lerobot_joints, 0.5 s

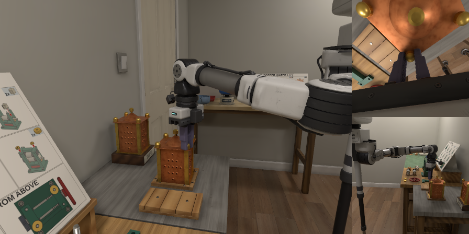R joints -71 87 81 110 -90 -100 168, 692 135 943, 0 1 -100, -45 -89 -1, 17. Torso joints 638. Base. Camera 557 794 1188, 24 -94 -23, -97 -24 -2
{"j1.pos": -70.6, "j2.pos": 87.2, "j3.pos": 81.0, "j4.pos": 109.5, "j5.pos": -90.0, "j6.pos": -99.6, "j7.pos": 168.2, "grip.pos": 15, "t1.pos": 638.4, "forward.pos": 0.0, "left.pos": 0.0, "turn_left.pos": 0.0}

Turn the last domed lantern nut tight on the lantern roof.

{"j1.pos": -70.7, "j2.pos": 86.9, "j3.pos": 80.9, "j4.pos": 109.5, "j5.pos": -90.1, "j6.pos": -99.5, "j7.pos": 168.0, "grip.pos": 29, "t1.pos": 638.4, "forward.pos": 0.0, "left.pos": 0.0, "turn_left.pos": 0.0}
